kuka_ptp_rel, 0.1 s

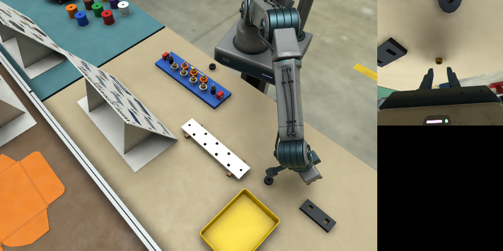R joints -30 57 4 61 27 74 61, 537 421 48, -40 32 -86, -63 -78 0, 34. Torso joints 505. Base. Camera 1035 323 883, -45 -32 -83, -53 85 -4

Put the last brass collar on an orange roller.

PTP_REL {A1 -0.01, A2 0.10, A3 0.02, A4 0.00, A5 0.01, A6 -0.11, A7 -0.04}
